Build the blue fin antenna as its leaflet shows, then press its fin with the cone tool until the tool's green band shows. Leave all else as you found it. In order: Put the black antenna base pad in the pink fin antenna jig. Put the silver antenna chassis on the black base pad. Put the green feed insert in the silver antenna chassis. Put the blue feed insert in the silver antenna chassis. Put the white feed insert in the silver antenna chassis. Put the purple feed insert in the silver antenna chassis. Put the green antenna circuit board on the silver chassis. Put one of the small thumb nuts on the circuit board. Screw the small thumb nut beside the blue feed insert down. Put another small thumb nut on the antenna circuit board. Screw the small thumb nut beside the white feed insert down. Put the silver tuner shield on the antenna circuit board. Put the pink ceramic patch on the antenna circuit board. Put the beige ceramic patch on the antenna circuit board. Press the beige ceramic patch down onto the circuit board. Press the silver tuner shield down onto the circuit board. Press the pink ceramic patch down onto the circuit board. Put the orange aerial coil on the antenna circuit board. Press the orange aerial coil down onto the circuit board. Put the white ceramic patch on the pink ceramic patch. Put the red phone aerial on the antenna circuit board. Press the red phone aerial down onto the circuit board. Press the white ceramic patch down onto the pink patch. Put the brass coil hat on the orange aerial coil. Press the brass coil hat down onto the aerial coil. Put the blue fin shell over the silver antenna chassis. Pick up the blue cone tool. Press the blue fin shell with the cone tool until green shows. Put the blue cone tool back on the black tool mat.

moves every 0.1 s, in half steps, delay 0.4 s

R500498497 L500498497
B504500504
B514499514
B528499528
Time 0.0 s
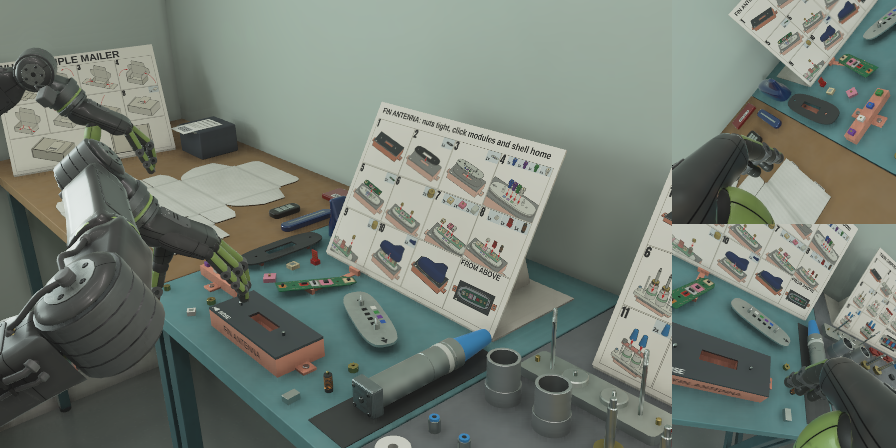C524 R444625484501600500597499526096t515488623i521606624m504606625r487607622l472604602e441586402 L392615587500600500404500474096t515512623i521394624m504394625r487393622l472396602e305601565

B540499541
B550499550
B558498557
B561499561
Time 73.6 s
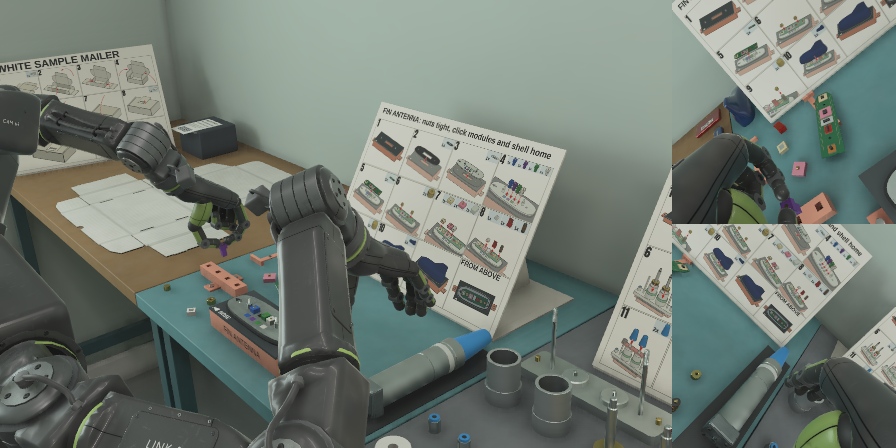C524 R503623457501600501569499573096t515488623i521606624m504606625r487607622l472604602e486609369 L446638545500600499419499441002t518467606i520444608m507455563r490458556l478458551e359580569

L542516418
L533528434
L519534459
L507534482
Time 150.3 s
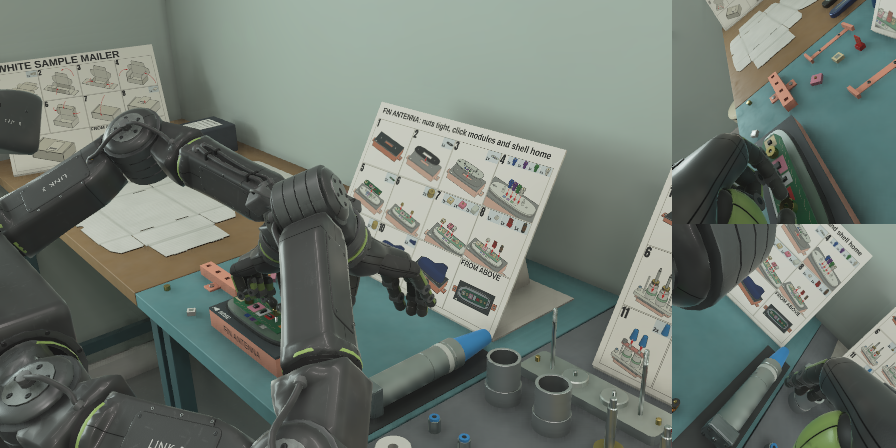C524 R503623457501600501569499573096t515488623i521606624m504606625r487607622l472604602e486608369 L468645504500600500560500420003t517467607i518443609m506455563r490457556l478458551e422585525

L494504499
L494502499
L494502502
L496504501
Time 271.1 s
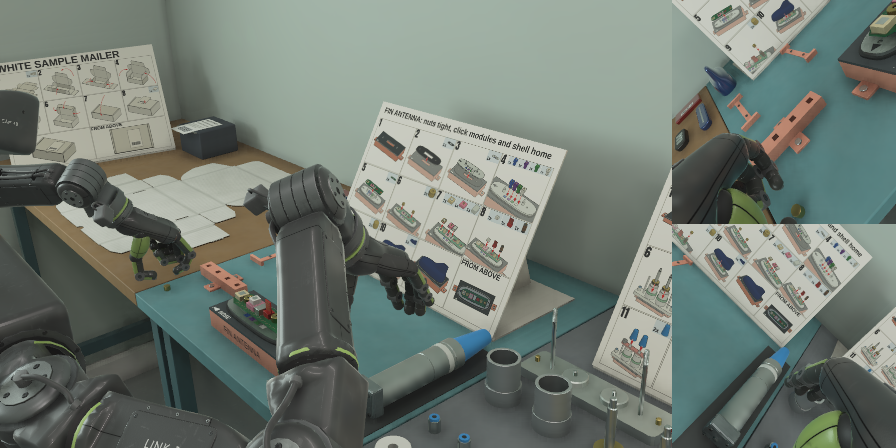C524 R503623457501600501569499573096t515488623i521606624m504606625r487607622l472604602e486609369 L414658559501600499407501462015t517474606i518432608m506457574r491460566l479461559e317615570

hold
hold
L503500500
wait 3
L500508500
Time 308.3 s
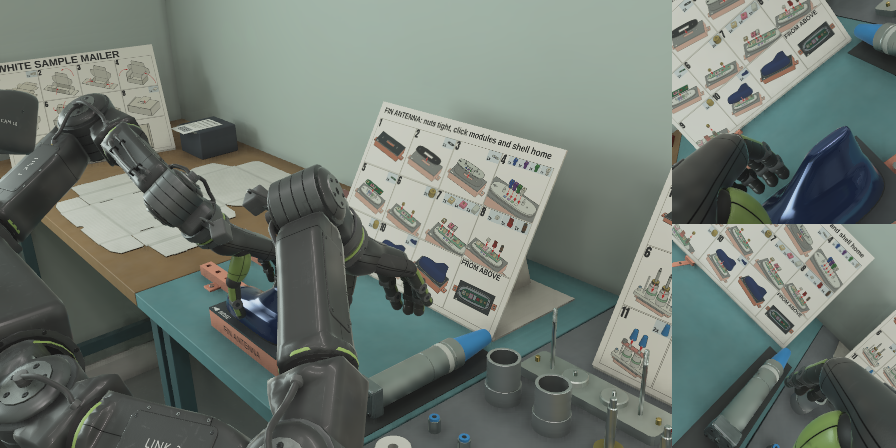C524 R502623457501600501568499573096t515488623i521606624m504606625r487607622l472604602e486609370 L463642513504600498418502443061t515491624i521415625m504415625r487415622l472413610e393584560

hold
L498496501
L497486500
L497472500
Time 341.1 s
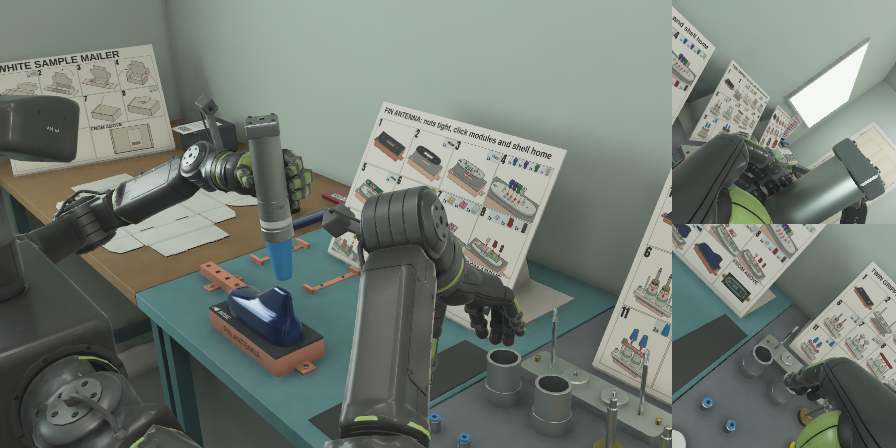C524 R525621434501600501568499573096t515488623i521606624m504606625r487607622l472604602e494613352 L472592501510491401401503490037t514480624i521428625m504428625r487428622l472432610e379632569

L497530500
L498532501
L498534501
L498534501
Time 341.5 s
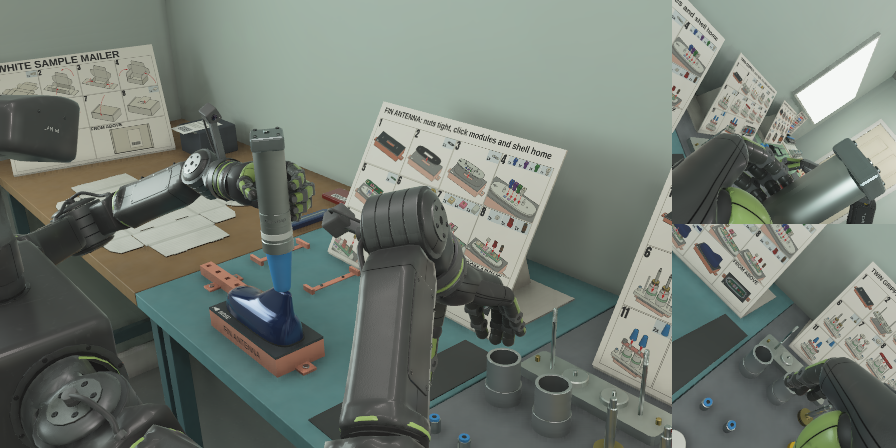C524 R525621434501600501568499573096t515488623i521606624m504606625r487607622l472604602e494613352 L472597501510491401401501490037t515480624i522428625m504428625r487428622l473432610e378635569

L498530501
L498526501t501457482m499514495r501506499l500501500
hold
L498518501501500504500
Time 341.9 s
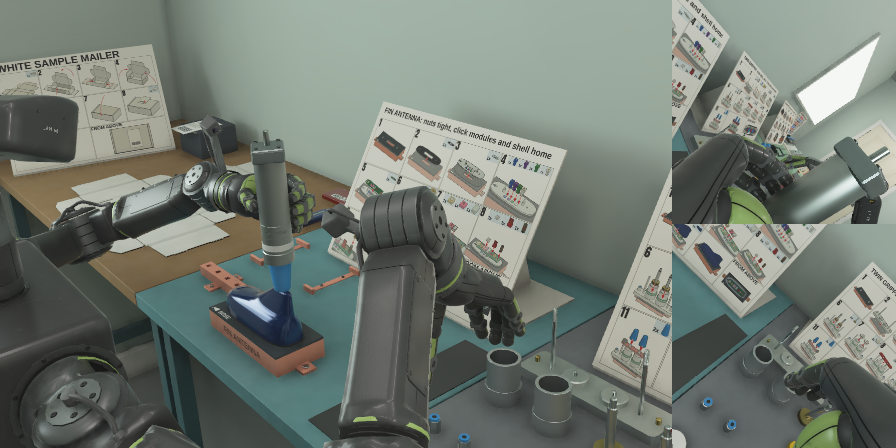C524 R525620433501600501568499573096t515488623i521606624m504606625r487607622l472604602e494613352 L472602501510491401401502489037t516480624i522428626m505427625r488428622l473432610e377639568

hold
hold
L497482500
L498450501t498458482l500502499e507452510
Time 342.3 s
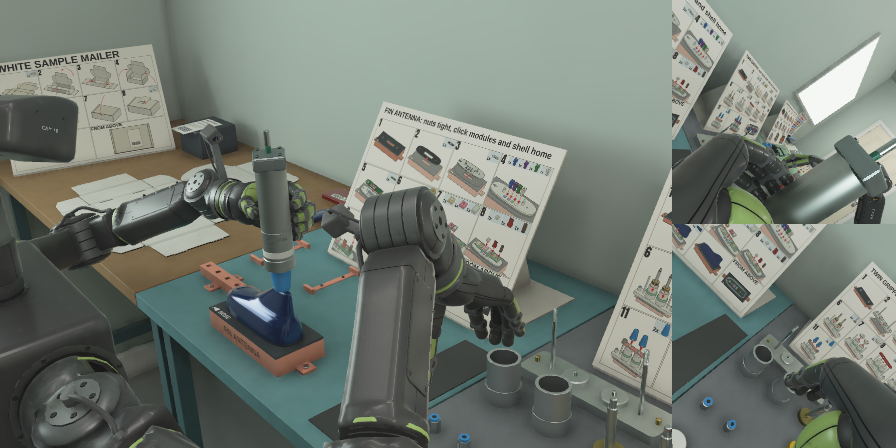C524 R525620433501600501568499573096t515488623i521606624m504606625r487607622l472604602e494613352 L472604501510491401401503489037t518479624i523428626m504427625r488428622l473432610e377640568

L500438500502502503500
L502442499505504504500
L512460493511508502500
L527484486516510501500
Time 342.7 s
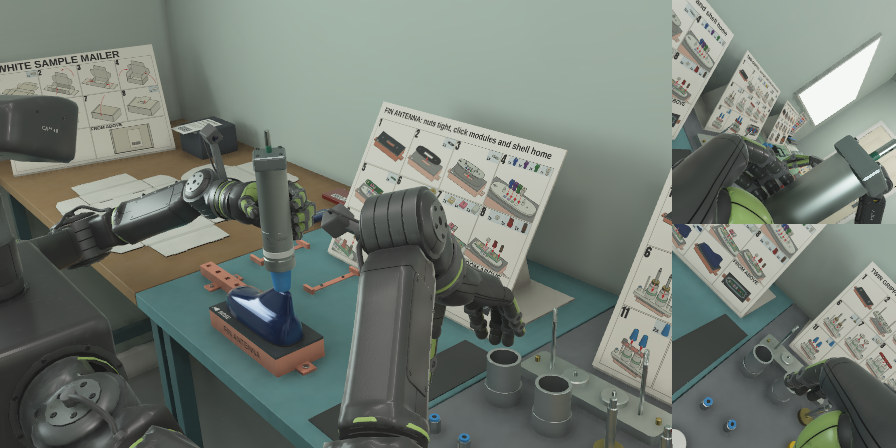C524 R525621433501600501568499573096t515488623i521606624m504606625r487607622l472604602e494613352 L472600501511491401401502489037t517479624i523428626m504427625r488428622l473431610e377636569

L536510479523514501500
L541526475529518499500
L541534478532520499500t504457482r500507498
L536534479530520498500
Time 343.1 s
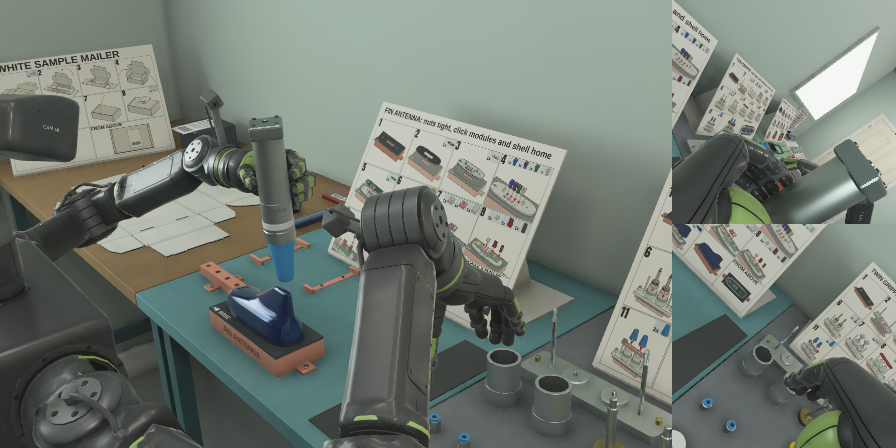C524 R525620434501600501568499573096t515488623i521606624m504606625r487607622l472604602e494612352 L474592500507497400400501493037t514480624i522429626m503427625r488427622l473432609e384628569

L531532482532520496500
L529532482532522494500
L530530483532522494500
L530530483532520494500
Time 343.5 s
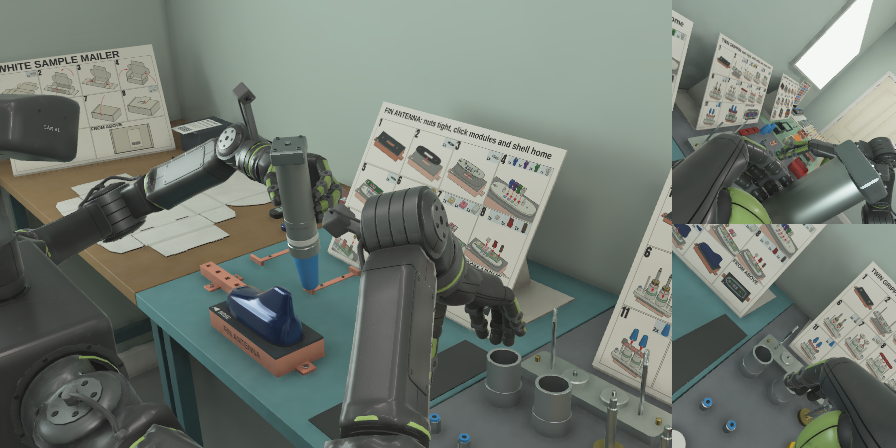C524 R525621434501600501568499573096t515488623i521606624m504606625r487607622l472604602e494612352 L483599495493519402400500507037t514480624i522429626m503427625r488427622l473432609e399625565

L528526484531520492500
L527526483530520490500e550468464
L529524482531520488500e546468461
L528524484529522486500e550472456
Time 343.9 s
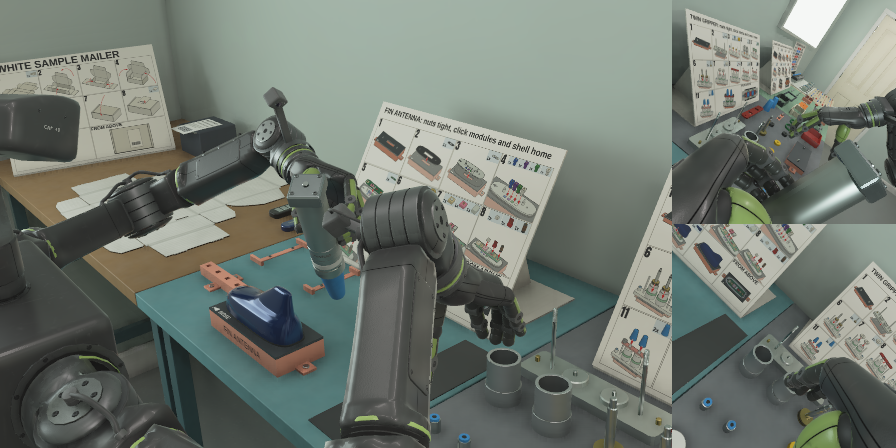C524 R525621434501600501568499573096t515488623i521606624m504606625r487607622l472604602e494612352 L489608492478542412403500524037t514480624i522429626m503428625r488427622l473432609e412621558

L527524483529522486500t505457482m502514495l499501500
L527526483529520486500
L527524480528520484500
L527522480527520483500
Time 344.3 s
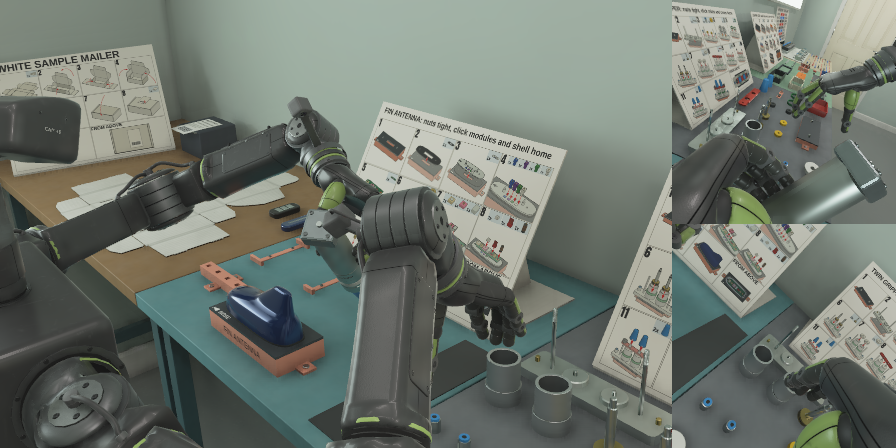C524 R525620434501600501568499573096t515488623i521606624m504606625r487607622l472604602e494612352 L496615488470562428408500539037t514480624i522429626m503428625r488427622l473432609e423615550

L527524480527522483500
L525524480527522480500
L524528478527520480500e522476459
L525530477525520480500e516468461
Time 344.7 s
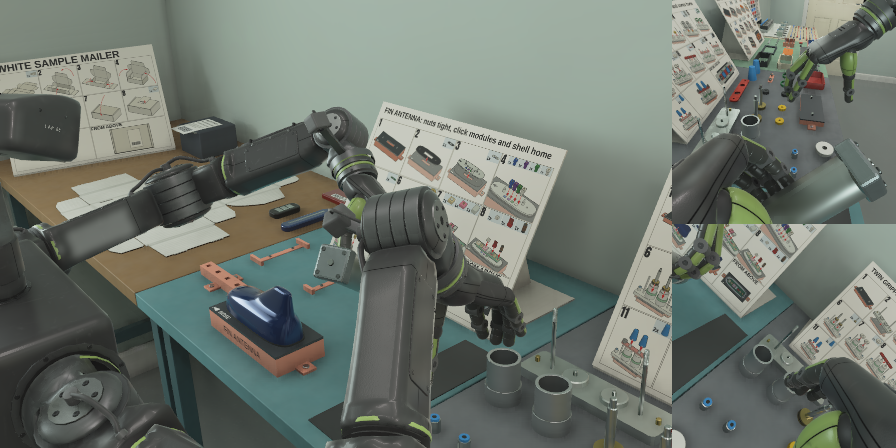C524 R525621434501600501568499573096t515488623i521606624m504606625r487607622l472604602e494612352 L502622485467579448415500553037t515480624i522429626m504428625r488428622l472432609e431610540

L525532477524520478500e515470462
L524538478522520476500e512480469
L521546477522520476500e511494475
L516550478521520477500e511508482
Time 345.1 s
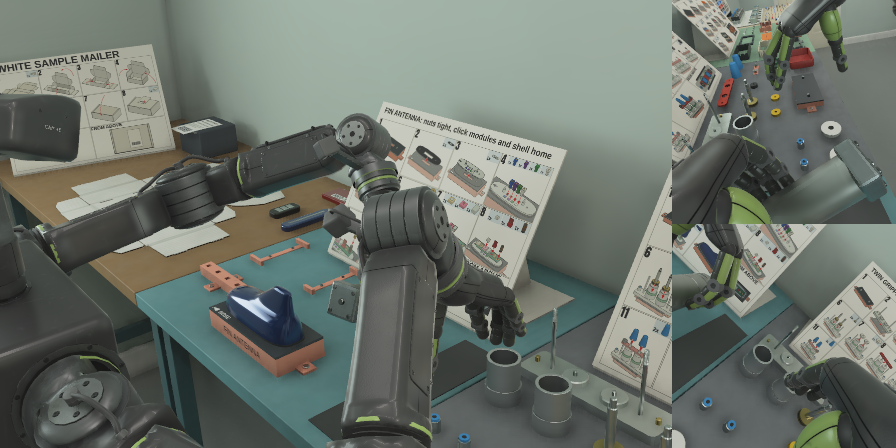C524 R525621434501600501568499573096t515488623i521606624m504606625r487607622l472604602e494612352 L509629481473592471425498566037t515480624i522428626m504428625r488428622l472432609e436606531

L508548487514514482500e509520496
L501538494507508490500e504520502
L497520500i498525491l501501500e500506500
Le500500497
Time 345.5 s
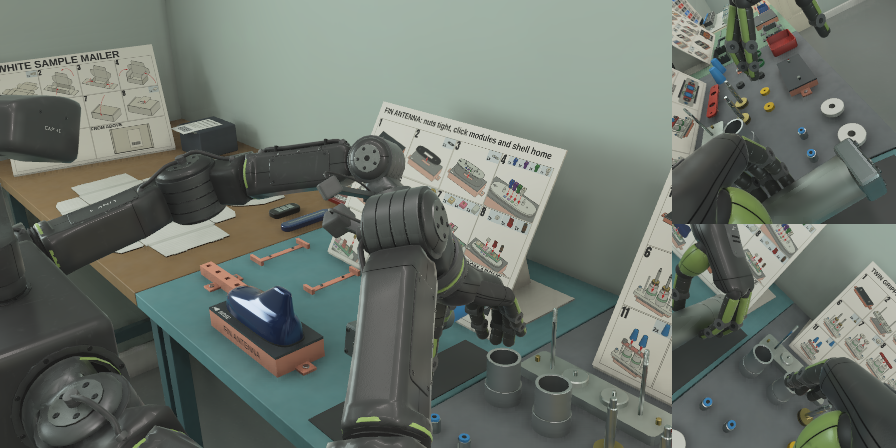C524 R525621434501600501568499573096t515488623i521606624m504606625r487607622l472604602e494612352 L515639477486599491436498577037t515480624i522428626m504428625r488428621l472432609e439604525

hold
hold
L494504499499502498500
L492512496498502497500
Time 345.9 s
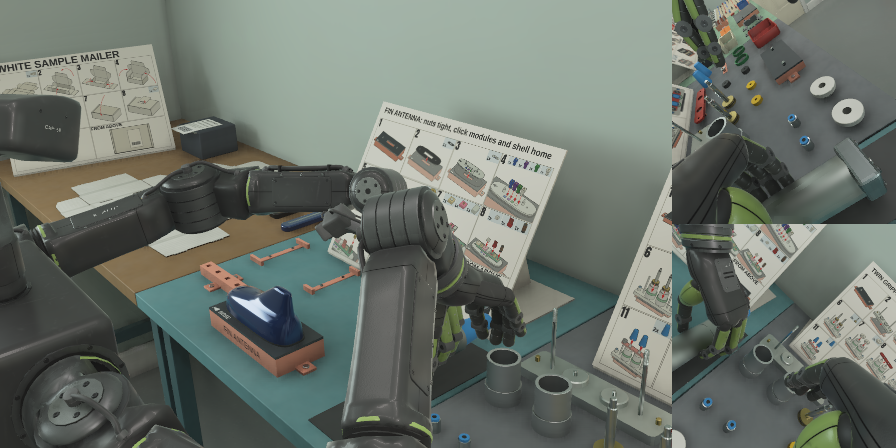C524 R525621434501600501568499573096t515488623i521606624m504606625r487607622l472604602e494612352 L516647476492600497440498580037t515480624i521428626m504428625r488428621l473432609e439606526

L493516498
L496516501
L497512500
L497508500
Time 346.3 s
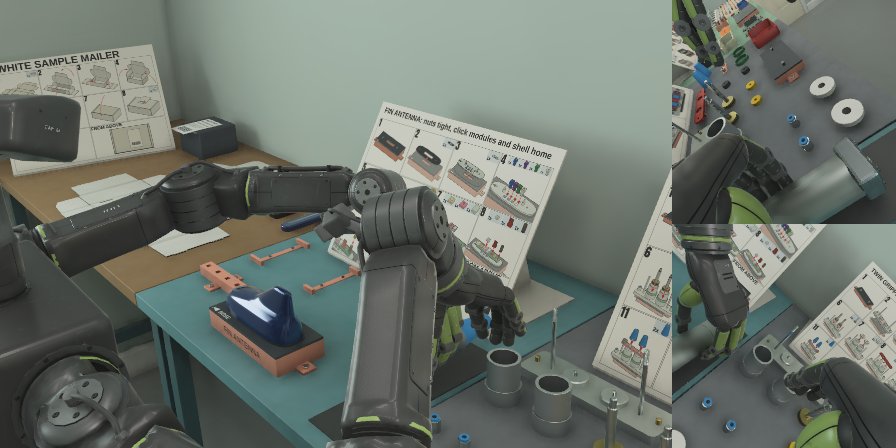C524 R525621434501600501568499573096t515488623i521606624m504606625r487607622l472604602e494612352 L516648476492600496440498580037t515480624i521428626m504428625r488428621l473433609e438608527

hold
hold
hold
L496496501t501476494i500513497m500507498r500503500
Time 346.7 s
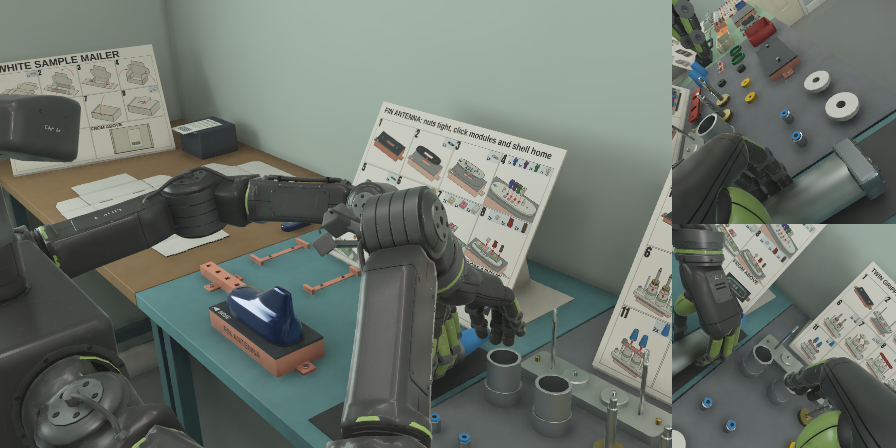C524 R525621434501600501568499573096t515488623i521606624m504606625r487607622l472604602e494612352 L516652475493600496440499580037t516480624i521428626m504428625r488428621l473433609e438610528

Lt499500500i500501500m500501500r500501500
Lt500502500i500498500m500498500r500498500l500498500
Lt500504500i500496500m500496500r500495500l500495500
Lt500509499i500490500m500489500r500489500l500485500
Lt500512499i500487499m500487500r500489500l500485501
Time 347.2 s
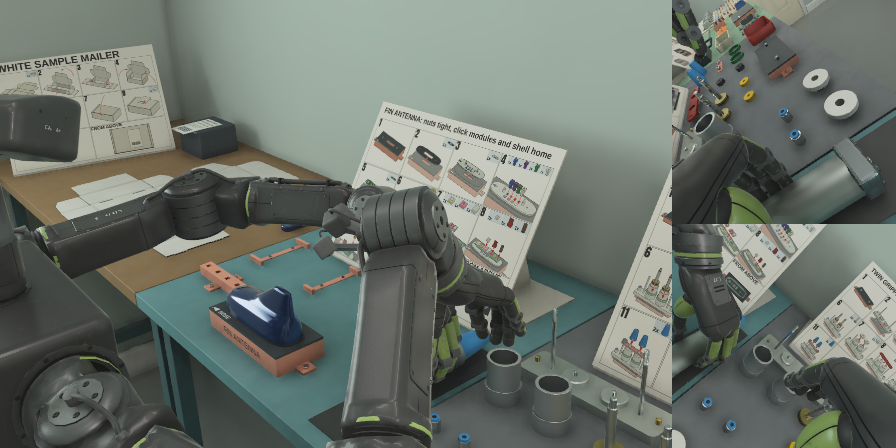C524 R525621434501600501568499573096t515488623i521606624m504606625r487607622l472604602e494612352 L516653476493600496440499580037t516480624i521428626m504428625r488428622l473433609e438610529

Lt500508500i500492500m500492500
Lt500502500
Ll500497500
hold
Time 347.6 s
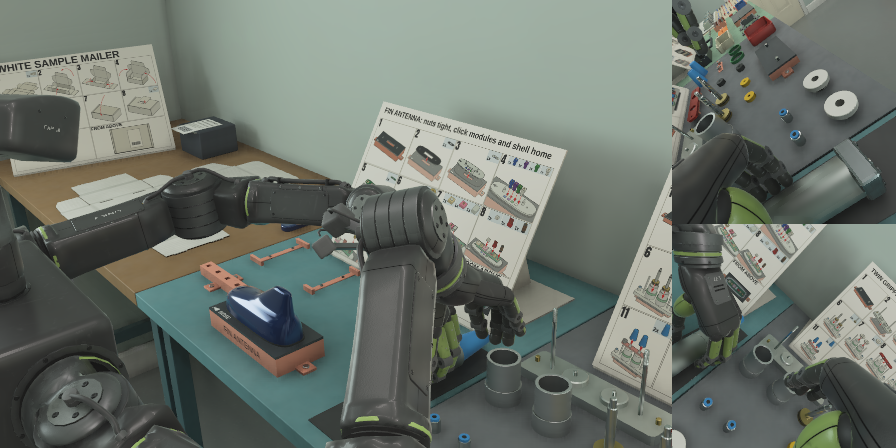C524 R525621434501600501568499573096t515488623i521606624m504606625r487607622l472604602e494612352 L515652476493600496440499580051t515487624i521421626m504421625r487421622l473423609e438610528

L497488500
L497472500
L498450501
L498430501e501462484
L497418500e500454480
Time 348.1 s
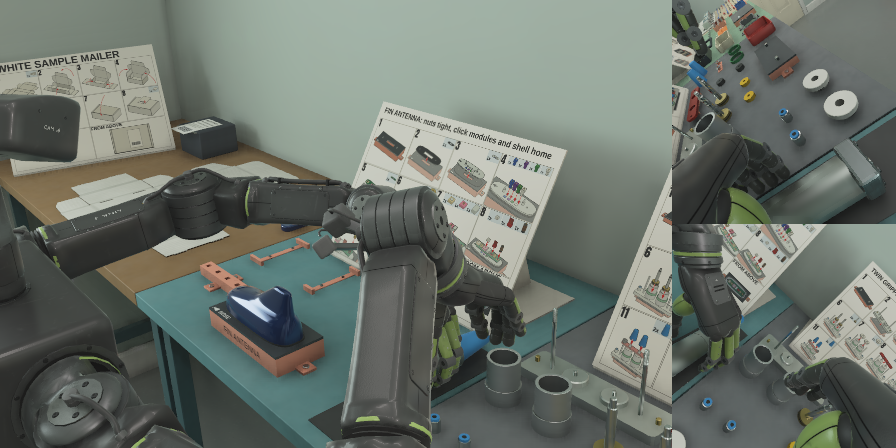C524 R525621434501600501568499573096t515488623i521606624m504606625r487607622l472604602e494612352 L515653476493600496440499580061t515492624i521416626m504415625r487416622l473414610e438610528

L496414501e498452477
L496422501
L497436500
L498460501
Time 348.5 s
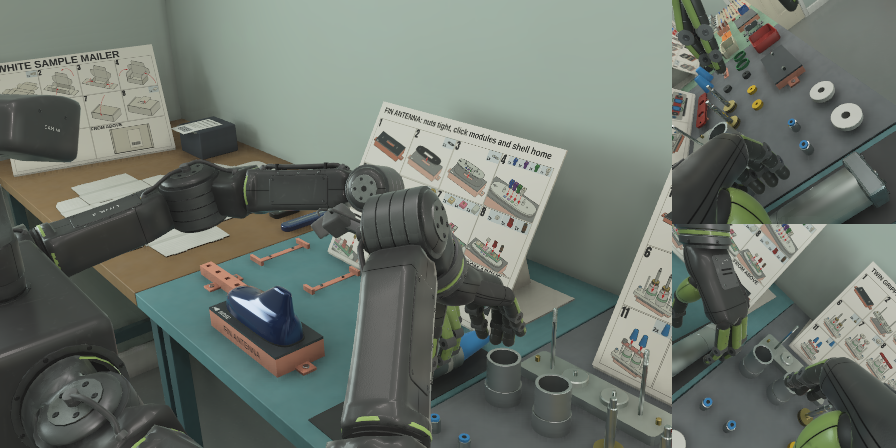C524 R525620434501600501568499573096t515488623i521606624m504606625r487607622l472604602e494612352 L516641476493600496440499580061t515491624i521416626m504415625r487416622l473413610e438603526

L498482501
hold
hold
hold
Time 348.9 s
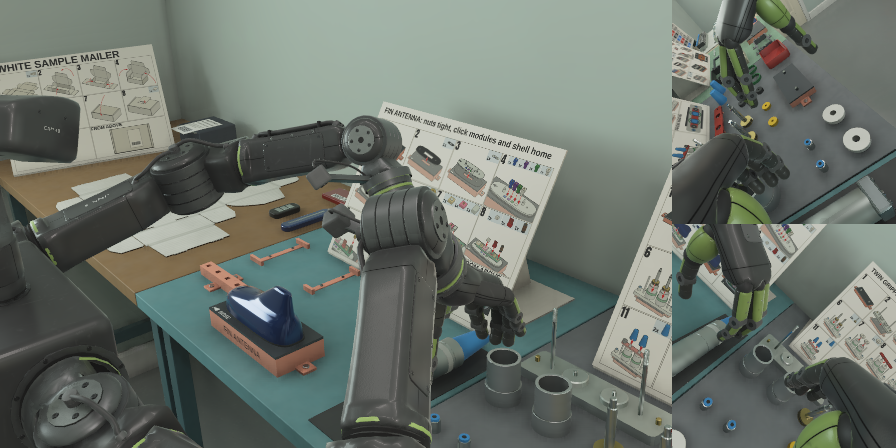C524 R525621434501600501568499573096t515488623i521606624m504606625r487607622l472604602e494612352 L515626475493600496440499580061t515491624i521416626m504415625r487416622l473413610e438596522

hold
hold
hold
hold
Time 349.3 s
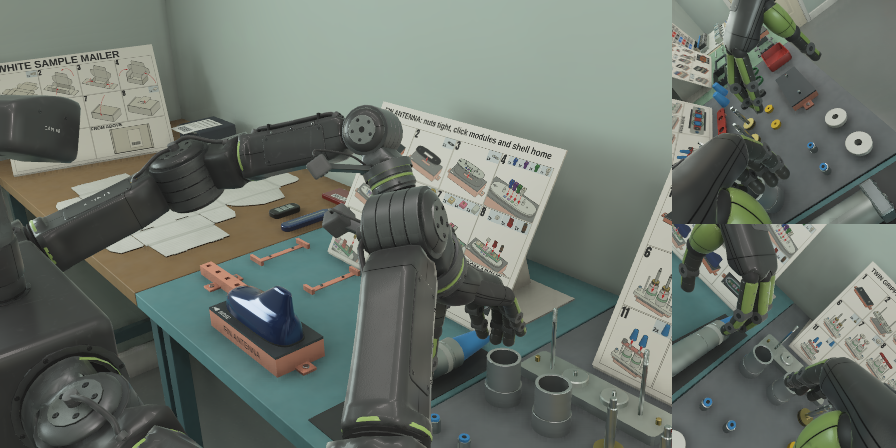C524 R525621434501600501568499573096t515488623i521606624m504606625r487607622l472604602e494612352 L516625475493600496441499580061t515491624i521416626m504415625r487416622l473413610e438596521

hold
hold
hold
hold
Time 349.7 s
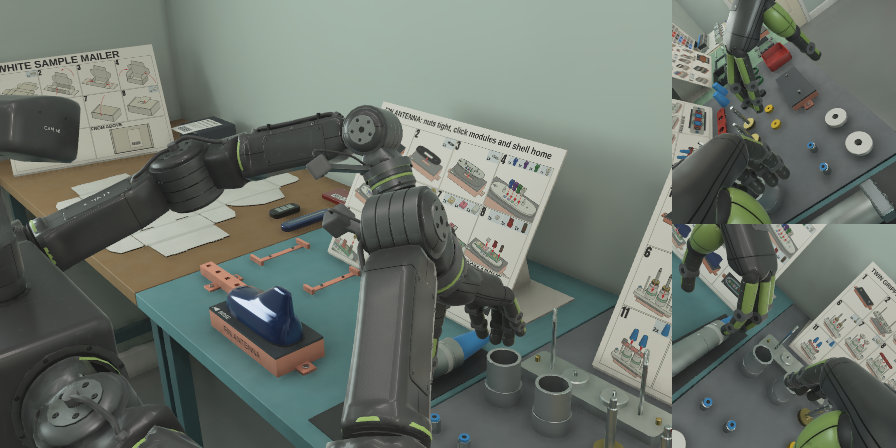C524 R525621434501600501568499573096t515488623i521606624m504606625r487607622l472604602e494612352 L516625475493600496440499580061t515491624i521416626m504415625r487416622l473413610e438596521

hold
hold
hold
hold
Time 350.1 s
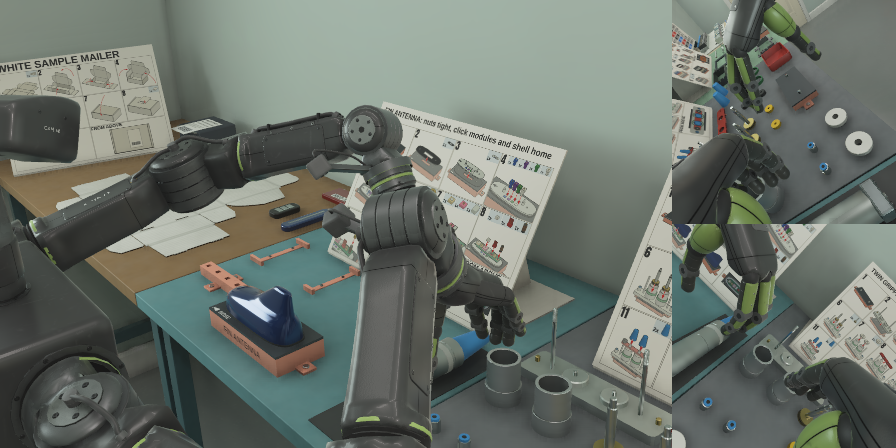C524 R525621434501600501568499573096t515488623i521606624m504606625r487607622l472604602e494612352 L516625475493600496440499580061t515491624i521416626m504415625r487416622l473413610e438596521

done
